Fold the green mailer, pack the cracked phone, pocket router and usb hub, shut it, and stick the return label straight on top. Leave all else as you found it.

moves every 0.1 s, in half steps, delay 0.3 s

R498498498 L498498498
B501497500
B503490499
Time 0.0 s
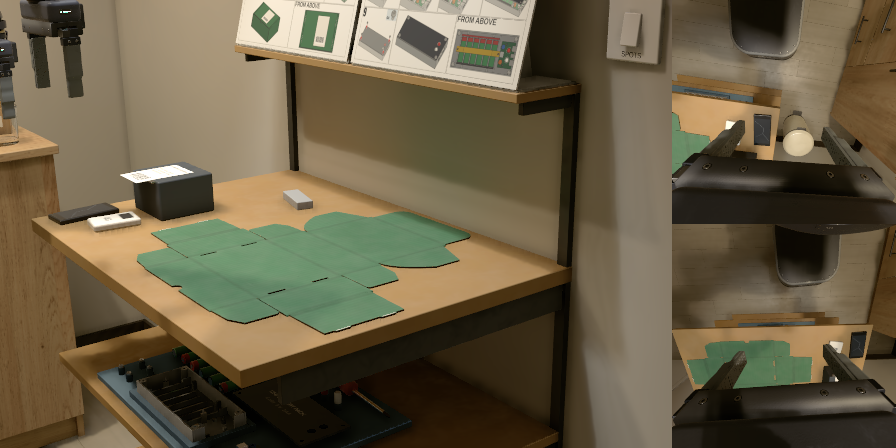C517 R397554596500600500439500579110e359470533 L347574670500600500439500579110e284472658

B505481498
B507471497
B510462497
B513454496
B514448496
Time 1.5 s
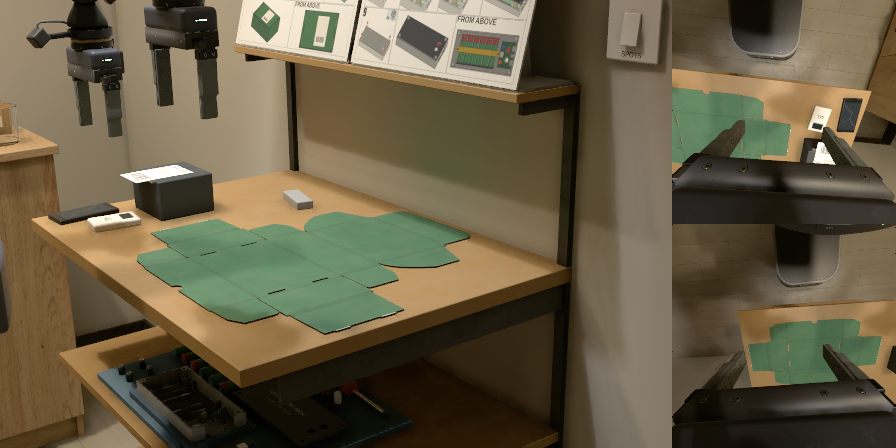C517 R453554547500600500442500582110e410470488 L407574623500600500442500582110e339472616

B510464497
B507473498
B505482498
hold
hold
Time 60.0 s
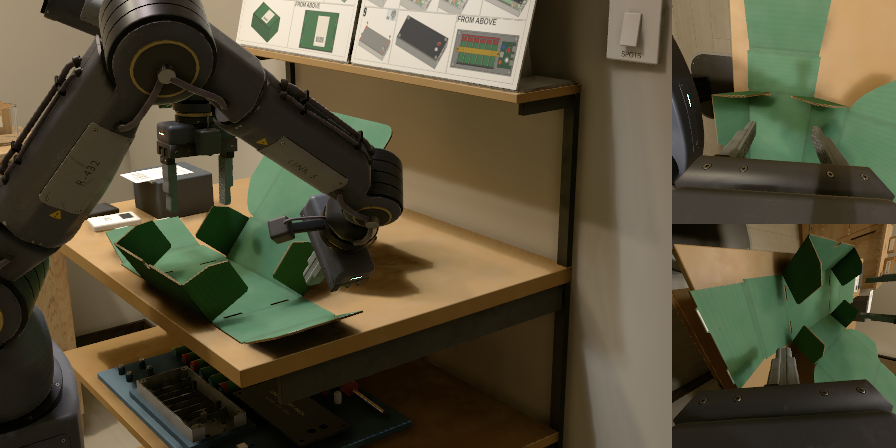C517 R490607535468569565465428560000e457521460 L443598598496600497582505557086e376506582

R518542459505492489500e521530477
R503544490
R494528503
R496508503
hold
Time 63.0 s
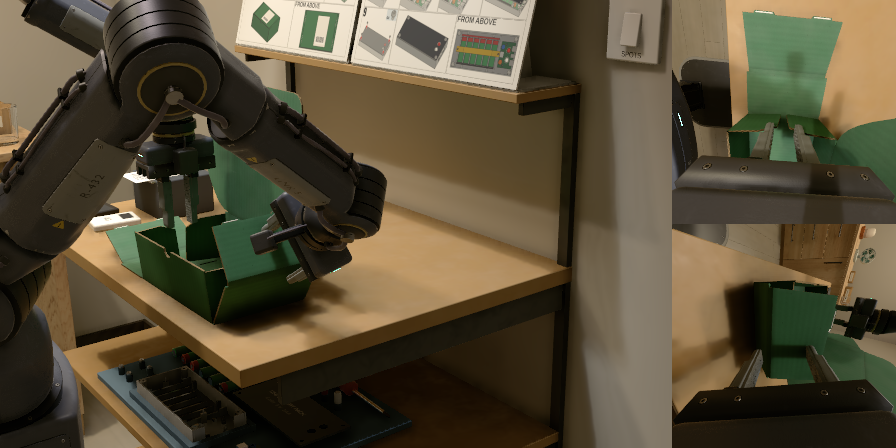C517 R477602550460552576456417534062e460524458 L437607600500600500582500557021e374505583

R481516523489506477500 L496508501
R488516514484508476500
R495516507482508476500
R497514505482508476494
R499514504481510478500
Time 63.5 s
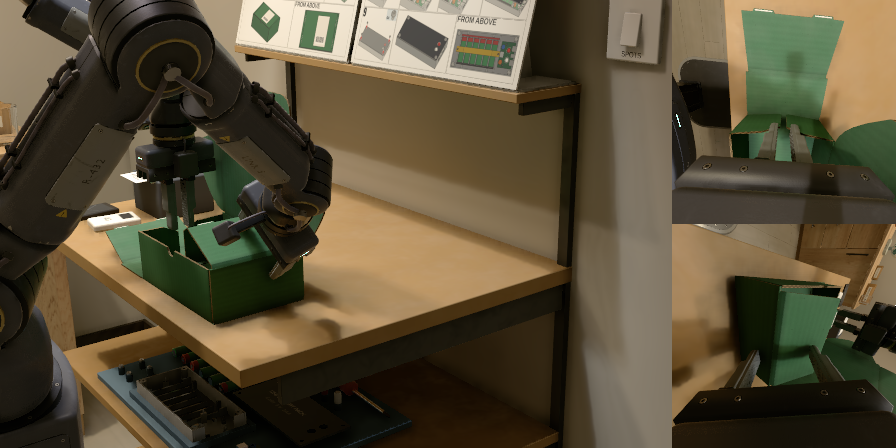C517 R470605559473563573444428541070e457520463 L437608600500600500582500557017e374505583

R499514504481510478490
R501514504481510480500
R502516502481510480490
R501518504481510482493
R501520504484510484490
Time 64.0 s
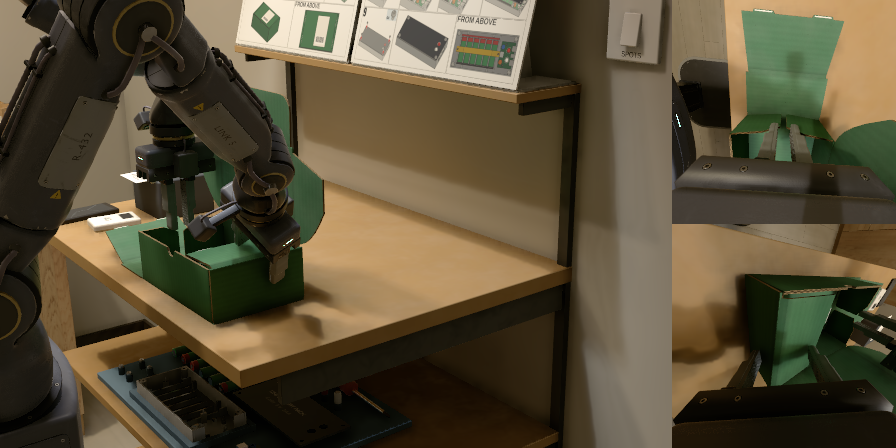C517 R470609560493577563436448557062e450513469 L437608600500600500582500557017e375505583

R501524504485510482495
R498526502485510480493
R500524500483510480495
R504522497483512480485
R503518495485512480500
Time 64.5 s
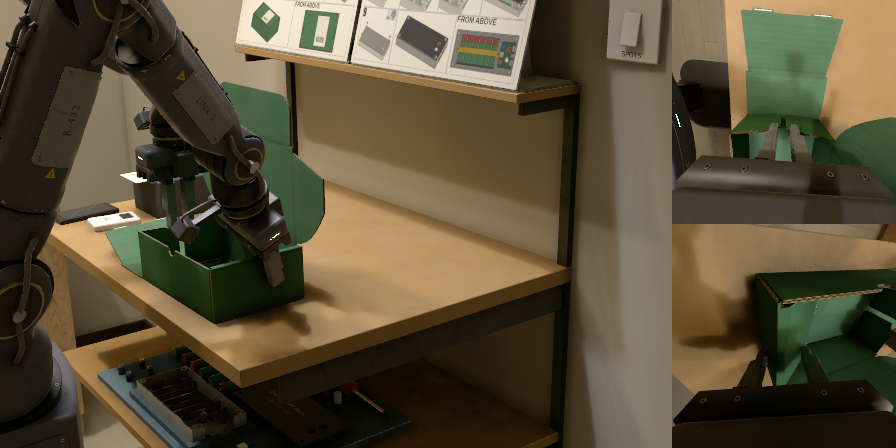C517 R472613561513586550435469569047e441507480 L437608600500600500582500557017e375505583

R505516493485512482482
R507506489487512482500
R507498489489512481470
R508492487492508487500
R508494487495504495500
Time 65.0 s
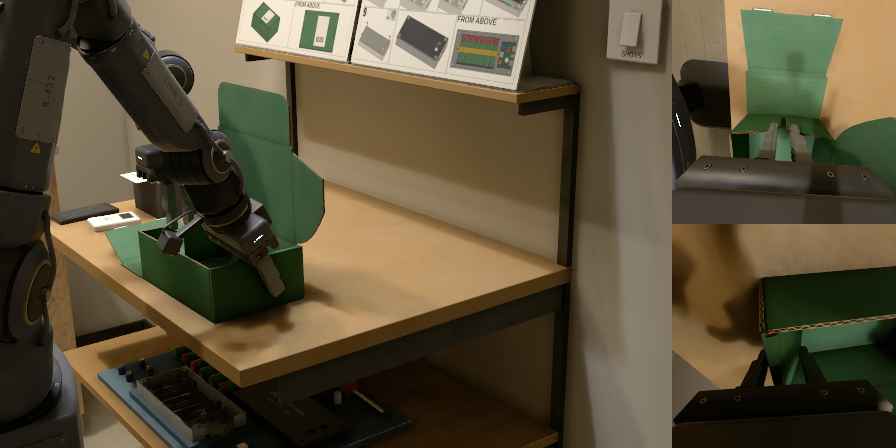C517 R473618560533588535439491579041e426504500 L437608600500600500582500557017e375505583

hold
R503500493496500499500
hold
R501500496496500499491
R501502494498500498491
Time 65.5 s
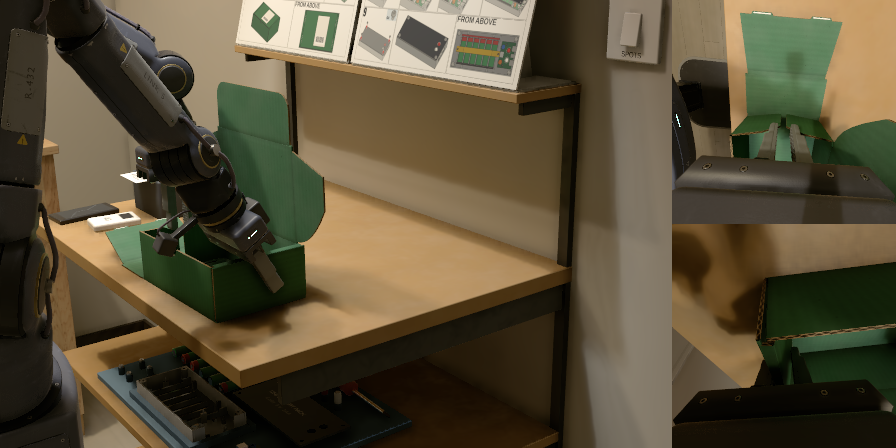C517 R474617558540586530442498582019e416504507 L437608600500600500582500557017e375505583

R501502494498502498491
R499502496496502499491
R498500498496500499493
R498500500498500500494
R498500500498500500494
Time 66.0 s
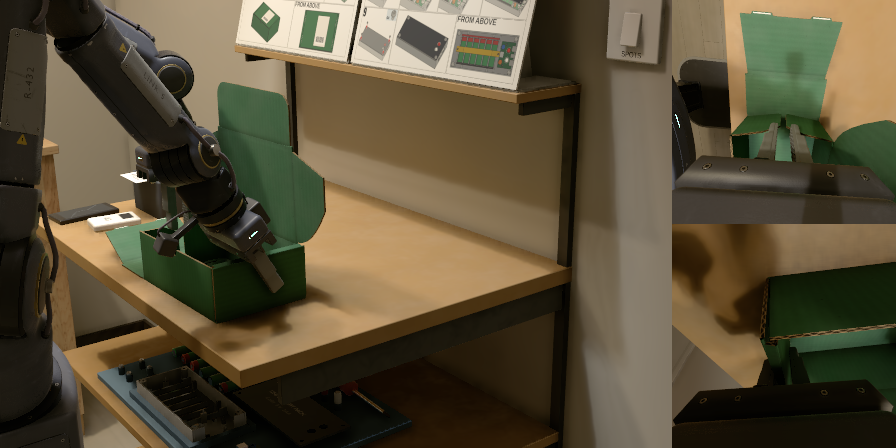C517 R475617557541586530443499582014e416504507 L437608600500600500582500557017e375505583

R498500502498500500495
R498500502498500500495
hold
hold
L490484497498496500500
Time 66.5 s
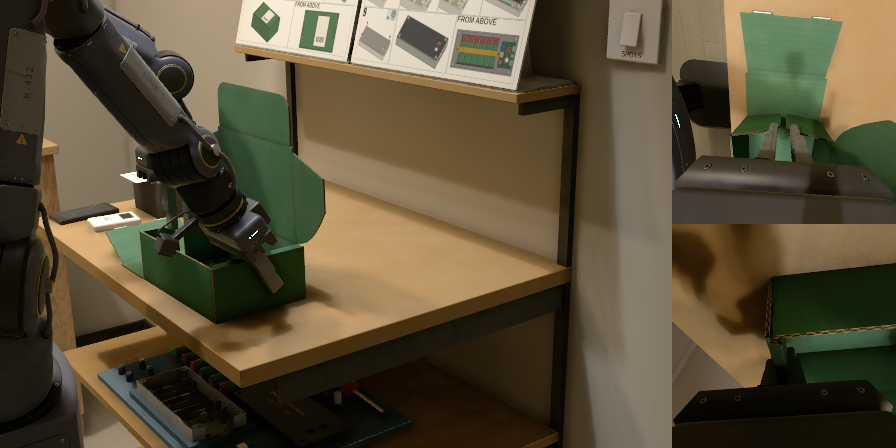C517 R475617557541586529442500582009e415504508 L437608600500600500582500557017e375505583

L483462496496490501500
R496498499500502500500 L480456499494478501500
R498498498 L480466503490468501497
L481480507488464502500e486496500
L483490508488464502500
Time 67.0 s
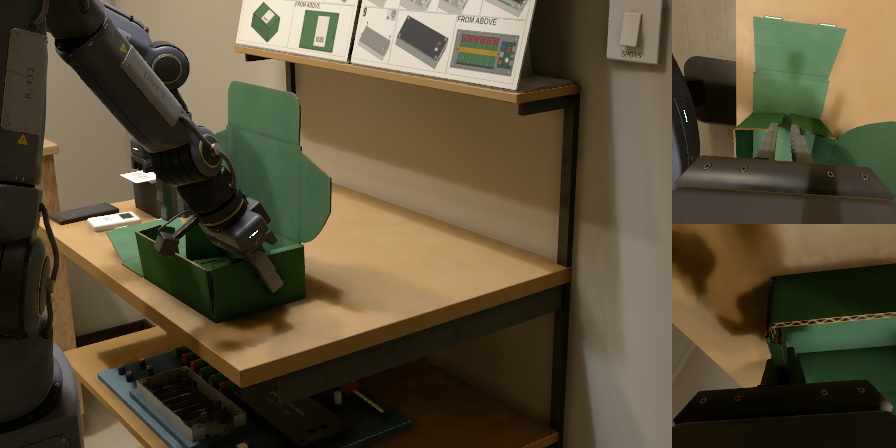C517 R475617557541587529443500582009e416504508 L435603600500600498579501561018e371504583

L485494506490466503500
L483496508490464503497
L483496508488464502500
L483496510488466502500
L485496510490464501500
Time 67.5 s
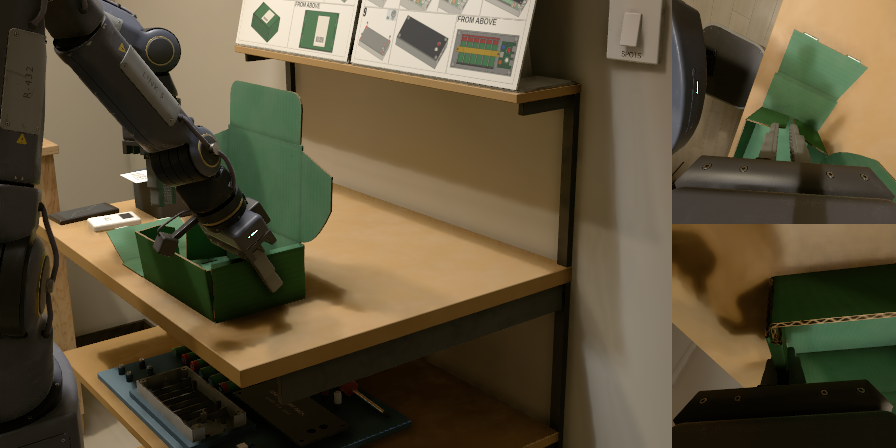C517 R475617557541587529443500582009e415504508 L430599602500599487552511585012e366503584

L485496508490464501497
L485494508488466502500
L485494508488464502500
L485496508490464501500
L485496508490464501500
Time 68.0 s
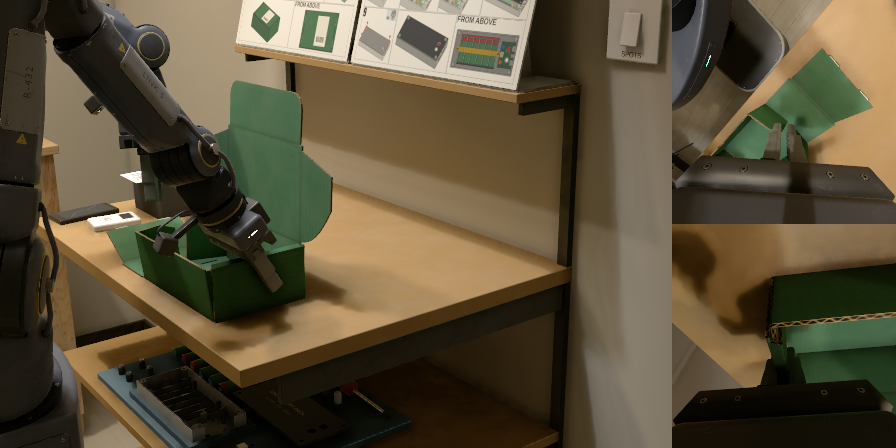C517 R475617557541587529443500582009e415504508 L426598605504597478522521595008e363503586

L485496510488464502500
R498500498500500500507 L485496510488466504503
L485496510488466504503
R498504498 L487494510490464501492
R500510498 L485494510490464501500
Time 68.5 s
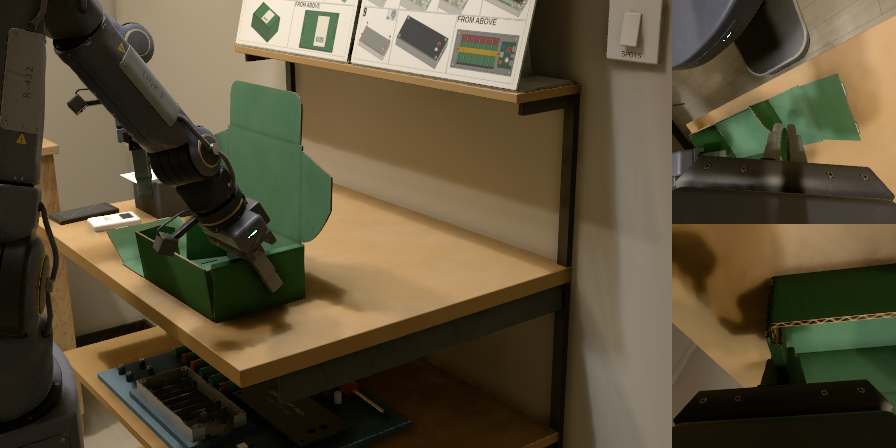C517 R475617557541586529443500582009e415504508 L423597607511595471492530595008e360503587

R500518498 L486496512488466502500
R500526498 L486500518488466498500e494500503
R500528498 L486502528485468494500e497502507
R498528498 L487510548484476486500
R500526498 L489520568481486480500
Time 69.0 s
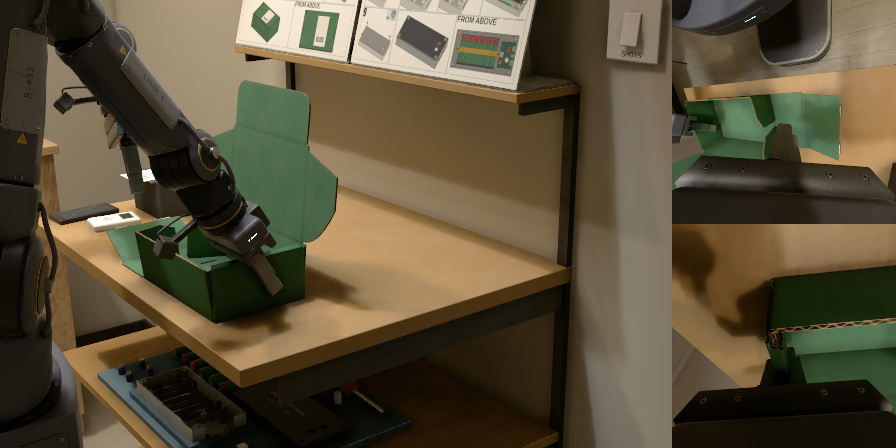C517 R475618557541586529443500582009e416504509 L420596611519592466462539584000e356503588

R500528498 L489526582480494473500
R500530498 L492532584484500470500
R502532498 L495548577486502470500
R502532498503500495510 L499562561486504476500
R502532500503500495503 L503562532492502485500
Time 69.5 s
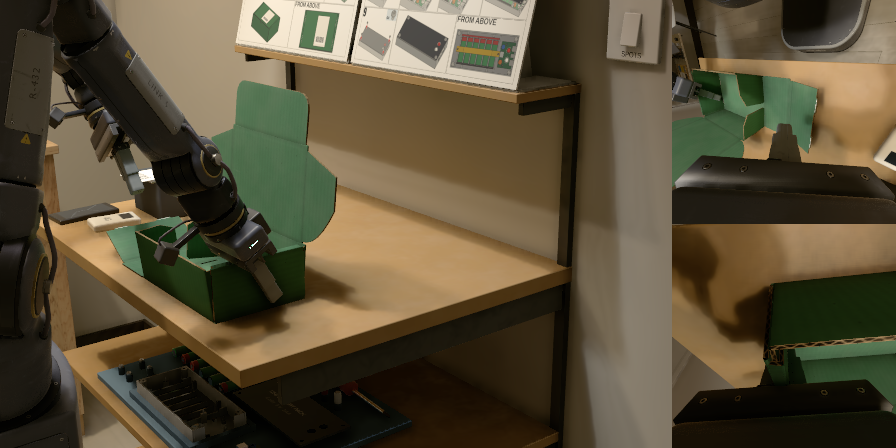C517 R474621557540588528443500582010e418505511 L416602629542578454461561569000e364509601

L505550505
L503528493
hold
R504528499
L502498500
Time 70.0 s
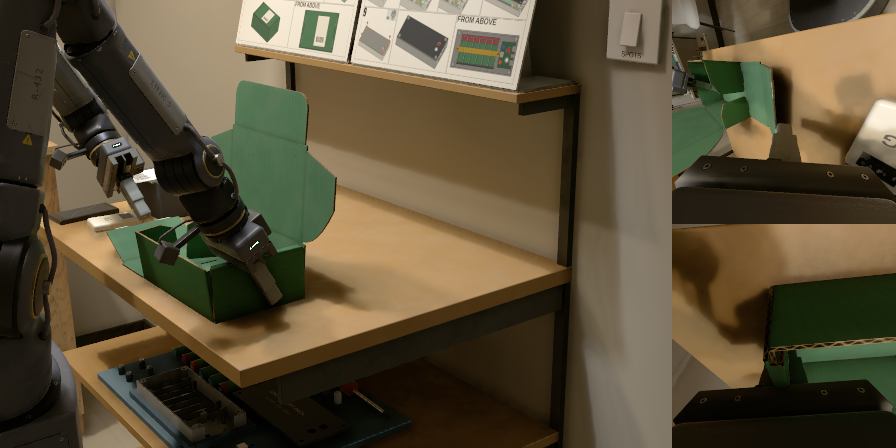C517 R474621557538588527443500582019e419505511 L416616637550569448470570565000e372519614

hold
hold
hold
hold
L502498498
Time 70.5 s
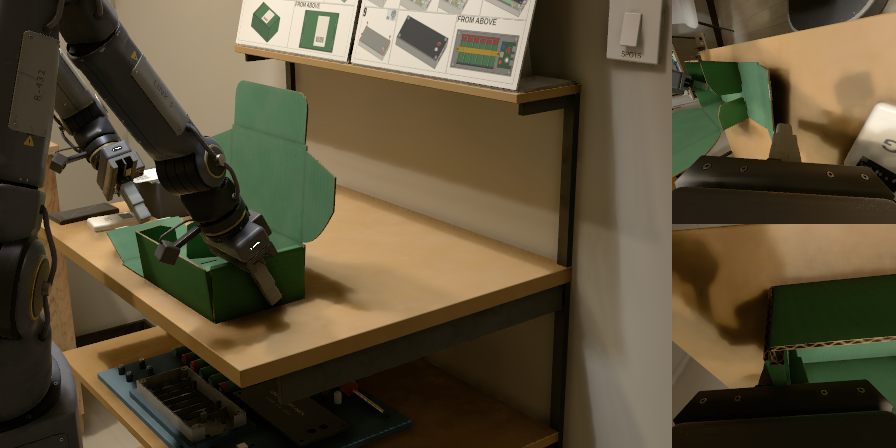C517 R474621557537589527442499582013e420505510 L416616637550570449470570565000e372520614

L504498497
L506498497
hold
hold
hold
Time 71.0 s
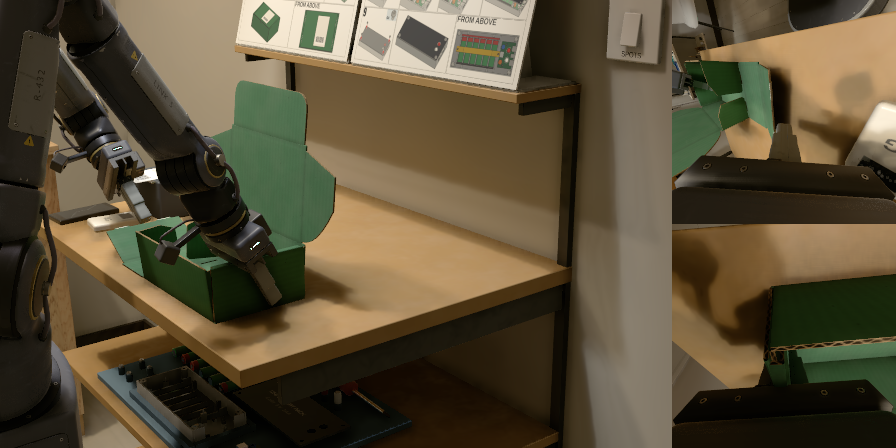C517 R474621557537589527442499582013e420505510 L416616637550570449470570565000e372519614

R506522501 L507514495
R508514503 L512528488500498500500
R509508505 L519522477
R511502505505500491487 L522506471e512494488
R508502503 L521490475
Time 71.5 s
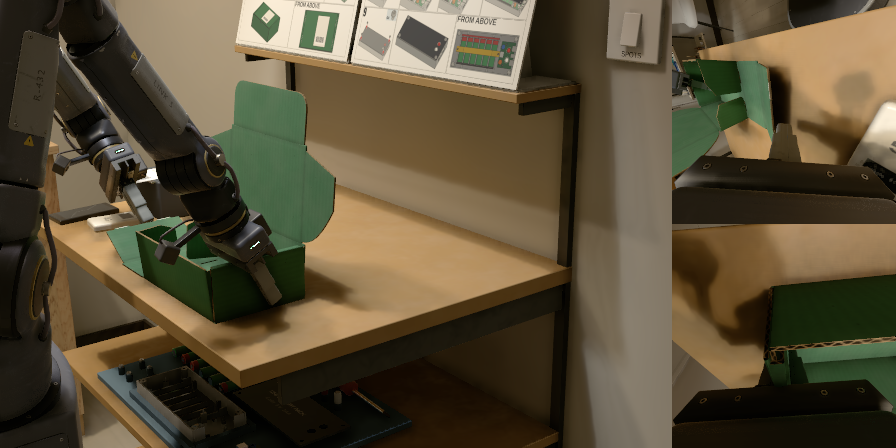C517 R474621557537589527442499582013e420505510 L418618636550570449470570565000e373520615

L518480483
L514466486500500498500
L513456480497502496500
L512452474493502495500
L512456470489502493510
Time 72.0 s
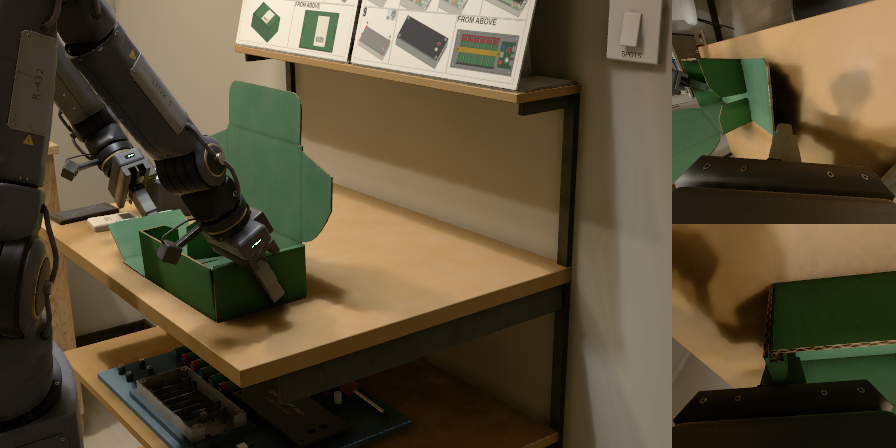C517 R475621558539588528442500582009e418505511 L423616631551569449469570564000e374518611

L515460466487502492500
L521466463486504490535
L525474462486504490500
L525482460487504492540
L526490456489502493540
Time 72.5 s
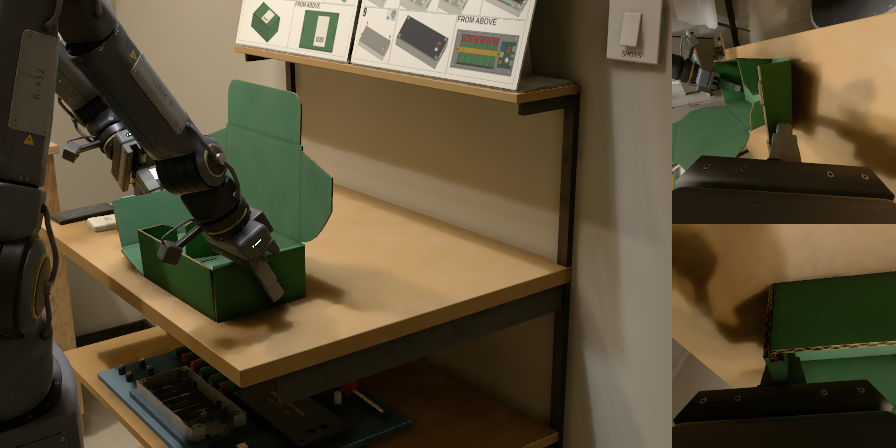C517 R475621558539588528441500581009e419505510 L427606624554562443474577559000e370514608

L530494453493502493537
L533494449497502494500e512496484
L537494446501500496506
L538496442508500497500
L535500447512498498504
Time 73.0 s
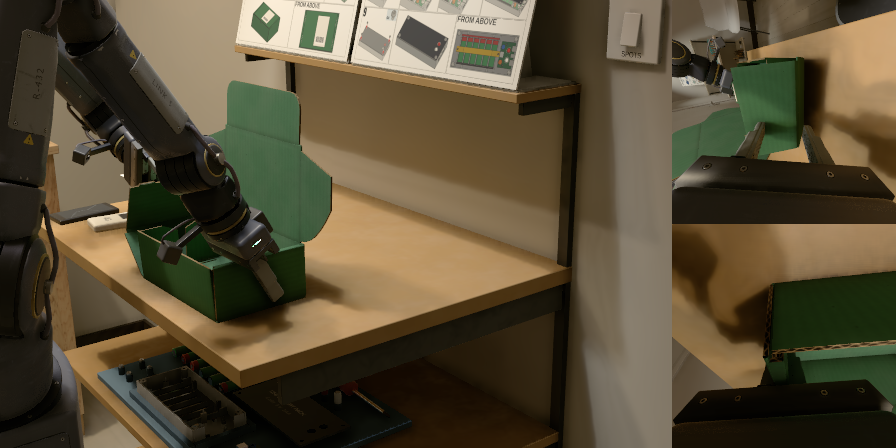C517 R475621558539588528441500581009e418505511 L435602612557552436482584552062e371514606

L530508453518498497500
L525514462522496499511
R502504500 L517516475525494503500
L510514484527492506497
L505514491529492508500
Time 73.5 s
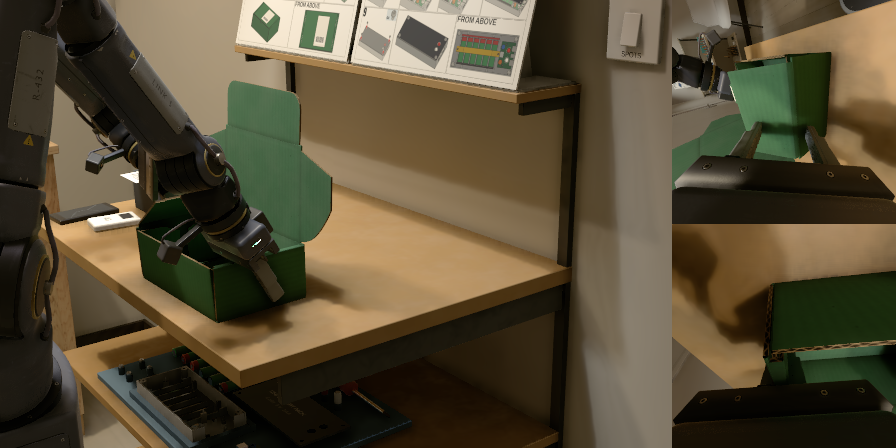C517 R475621558539588528442500581009e418505511 L444603600559558444482577561071e370510600

L503514492527492508493
L503516493526490511500
L505516493524490511496
L505518495524492511500
L505520495522492511492
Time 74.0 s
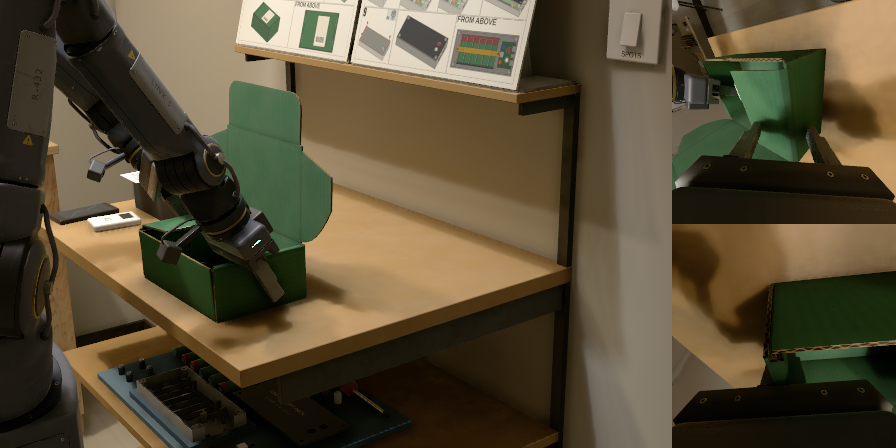C517 R475621558540588528442500582009e418505511 L445607598558572463473560575064e366506594

L506522497522490511500
L505522495520492509495
L504524497521492507497
L504526497523490507490
L502526502523488507490
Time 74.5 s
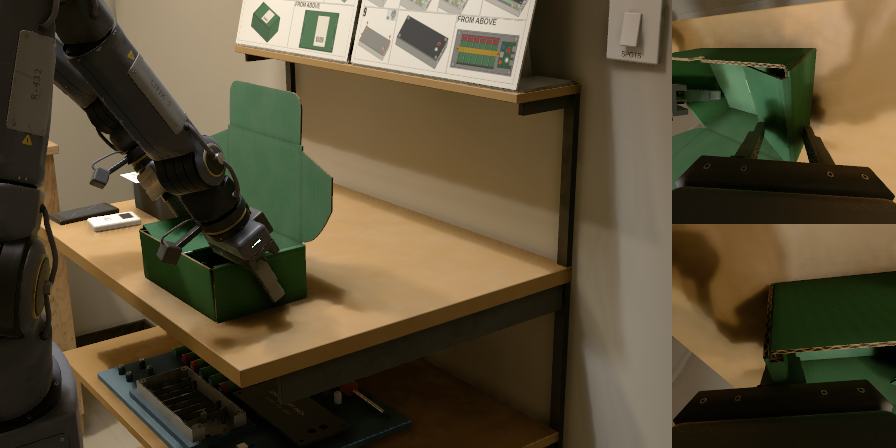C517 R475621558540587527443501582009e418505511 L446611599553584487460538583051e367504585

L501522504523488507485
L497518507523488507500
L495514507521488507476
L496508503519490507500
L496502501517492506490
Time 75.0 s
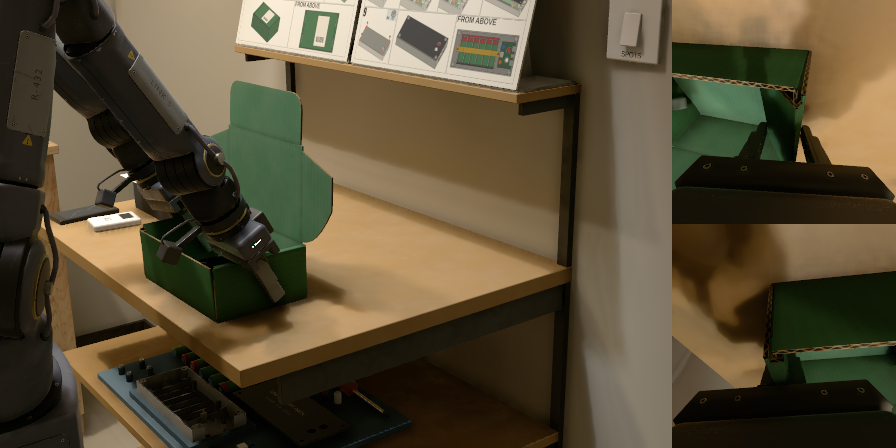C517 R475621558540587528443500582009e418505511 L446616600547587513449514585036e376504568

L493500505513494504490
L493496507507496503490
L495496507502498500490
L497498505500500500492
L498498502500500500492
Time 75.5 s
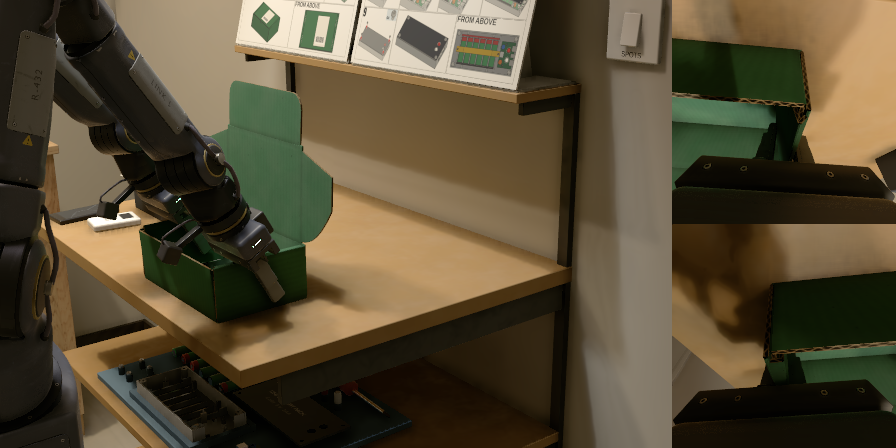C517 R475621558540587528442500582009e418505511 L445617602541587529443500582017e382507552

L498498500500500500493
L498498498500500500494
L500500498500500500495
L500500498500500500495
hold
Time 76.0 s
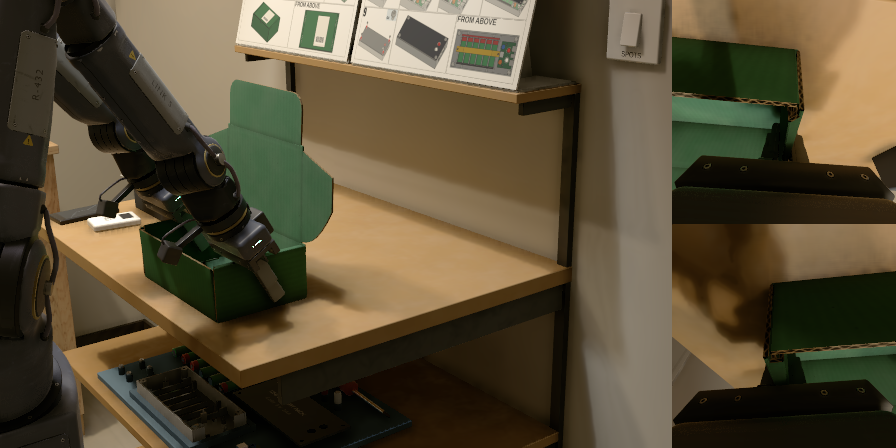C517 R475621558540587528442500582009e418505511 L444617603541587529442500582010e381507553

hold
L499498496
hold
hold
hold
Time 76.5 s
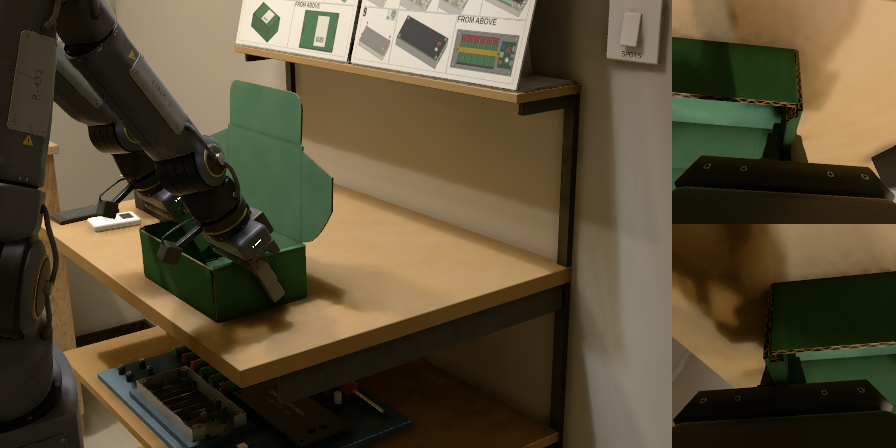C517 R475621558540587528442500582009e418505511 L444617603541587529442500582009e382507552

L499500496498500500508
L499504496
L501510496
R500504502503500495510 L501516496
R500506502503500495504 L499522496500500500506
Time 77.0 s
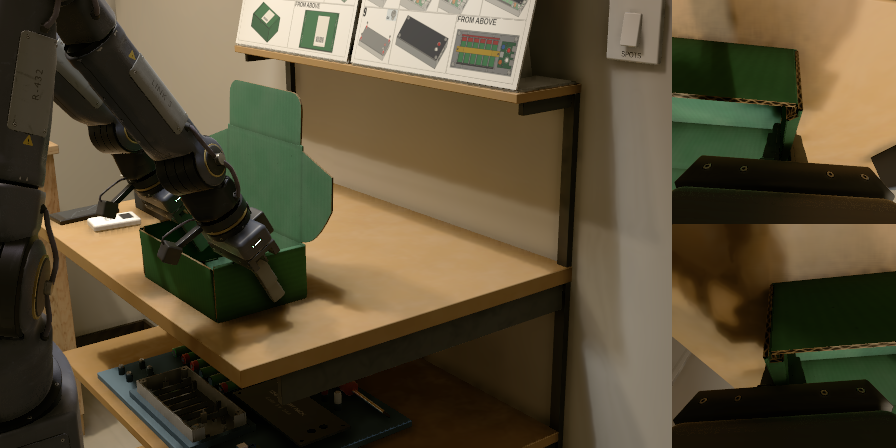C517 R475621558540587528442500582009e418505511 L444617603541587529442500582009e382507553

R500508502 L499528496
R500514502 L499528496
R500520502 L499528494
R500524500 L501530496
R502526500 L501532496
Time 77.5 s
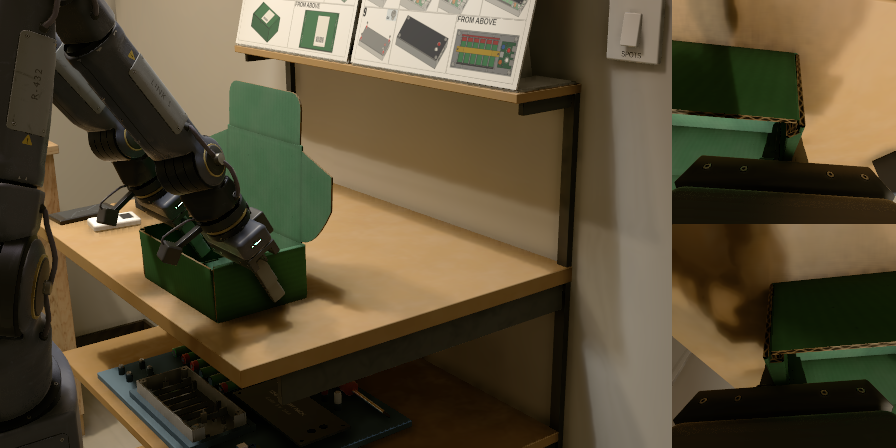C517 R475621558540587528442500582013e418505511 L444620603541586530442500581009e383507555

R502530500 L501530496
R502530500 L502532498501502496510
R502530500 L504532497501502496503
hold
hold
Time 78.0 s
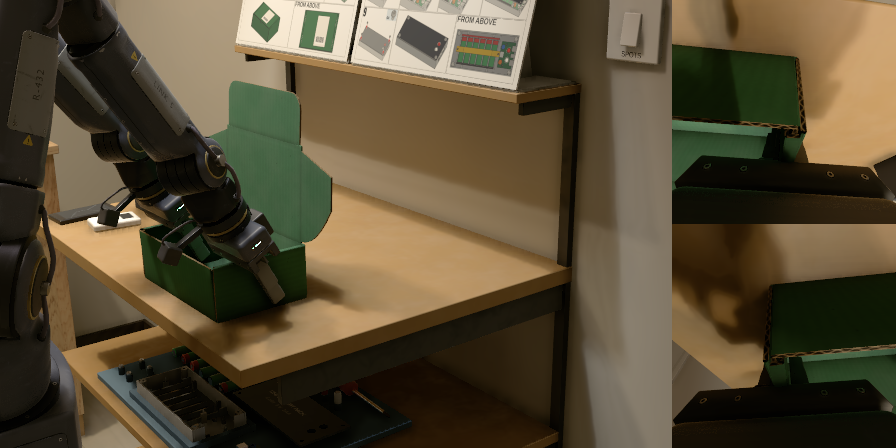C517 R475621558539588528442499581013e420506511 L444621603539588528442500581010e385508555

hold
hold
L504528499
hold
hold
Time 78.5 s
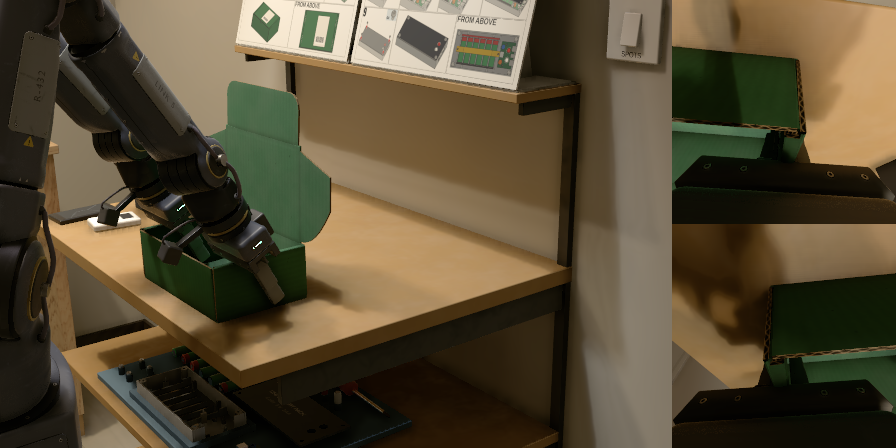C517 R475621558538588528442499581013e420506511 L444621603538588526442501582013e385508556

R504520501 L504518501
R504512499 L504510501
R504502501 L504502501
R504496499503502493517 L504494501507500493517
R502488502 L502486500
R500478500502500498500 L500478498502500498500e491496477
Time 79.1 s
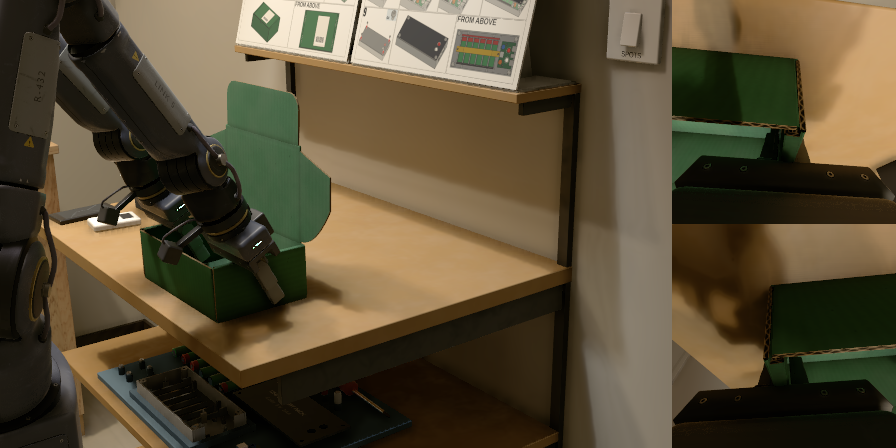C517 R475621558538588528442500581013e420506510 L444621602538589526443501582013e385508556

R487456492497498510500 L493456495493500509500e488502445
R477434483491498525500 L486434488485500520500e485504435
R473422480489498534500 L482420484482500527500e485502450
R473424480489498536500 L475422491482498529505e489500479
R479438481493500537500 L460436518484498527500e489494510
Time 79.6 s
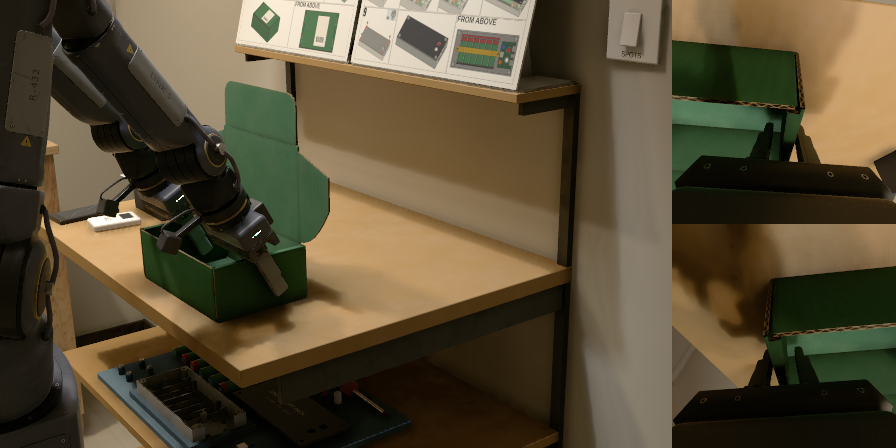C517 R474616558537589527442499581030e418504504 L444616602538589526443501582030e382508549

R487452482495506537500 L446448544487498520507e486488532
R496472484497510537500 L437474566e484482545
R502482486501514536500 L432492578498500502506e481482551
R506490487503516534500 L435502582502500500500e481484553
R508494487503518532500 L435500582502498498506e482488555
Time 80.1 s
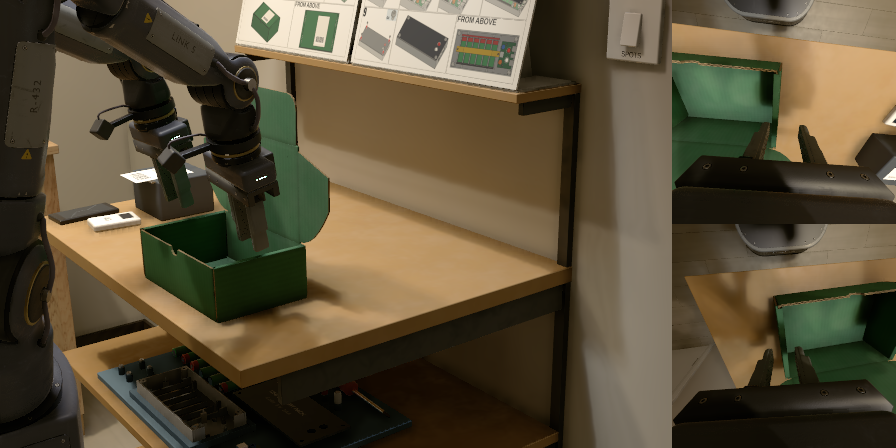C517 R469599552507598520445487582030e425502486 L436598604517598512442500582042e377507546

R510496488503518534500 L433500584502498498500
R510496488503518534500 L435502582502498498507
R512496488503518532500 L437500582504498497500
R512496486503520532503 L435500582504498497506
R510494488503518532500 L437500582
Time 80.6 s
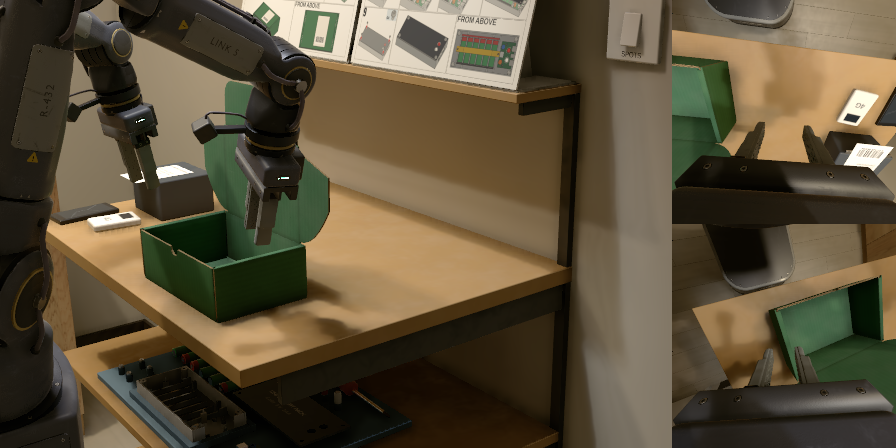C517 R471595549476594524467469589030e434504489 L417597629517598511441501581060e370502564

R510494488503518534500 L435500584502500500506e488504558
R510494488503518534500 L435500582504498497500e491506554
R512494488503520532500 L435500582504498497507
R512494488503518532500 L435502582
R514494488504518532500 L437508582502498498500
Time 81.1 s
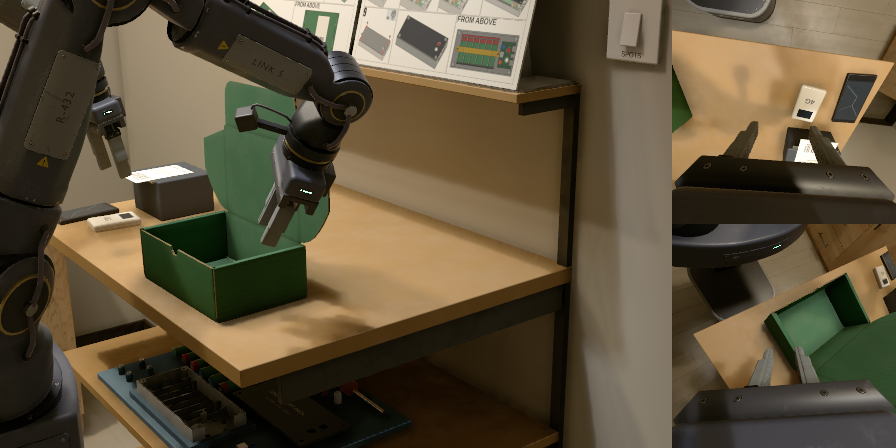C517 R475594546453583532494461592033e443509493 L400597651519597513441500581073e365502580

R514492488504518532500 L447532570
R514492488503518534500 L455554555
R515492490503518534500 L469562537502500500500
R515492490503520534500 L481550521502500500503e521522535
R514490488503520532500 L491528507
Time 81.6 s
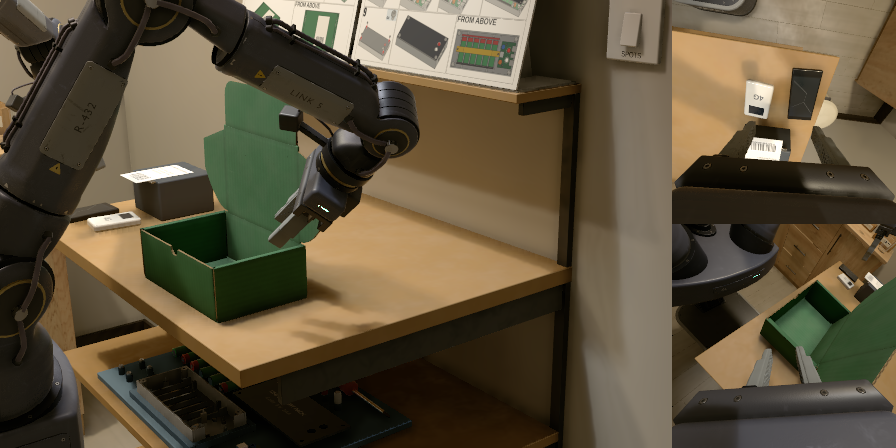C517 R478592543439567542519460590033e451513494 L385600670520597515440501580080e364505593

R516492488503518532500
R516492488505518534500 L500500498
R516492488505520534500
R517490490503518532500e530526471
R519490489503518532503e532526455
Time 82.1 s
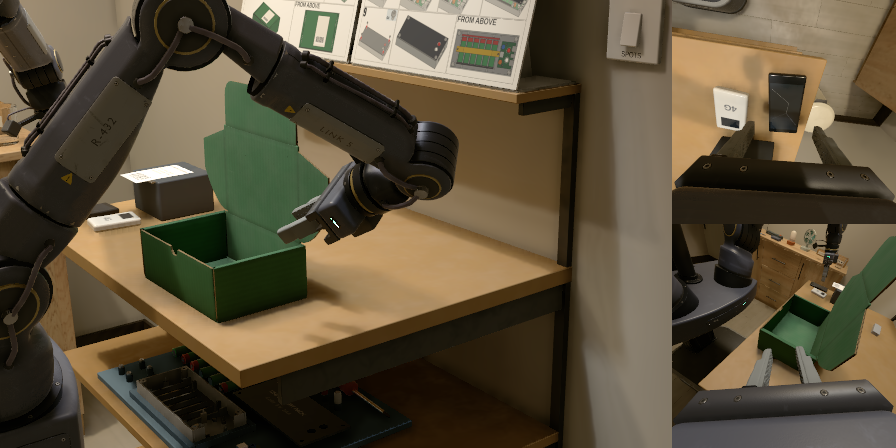C517 R483590540429543556547469583033e462522493 L381610676521597515440500580083e368510602

R521490489503520534500e531528449
R519490489504518532500e526526452
R519490491504518532500e524526454
R522490499503518532500e520526459
R529488520502518530500e519528479
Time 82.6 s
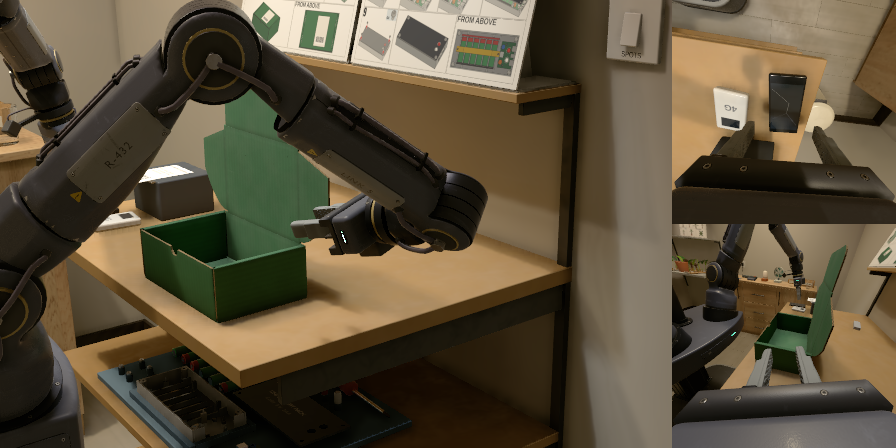C517 R488588538430522568567484573035e468527485 L381610676521597515440500580083e368510602

R532484542504516526500e519526503
R527486551502510516500
R517490548
R508494529
hold
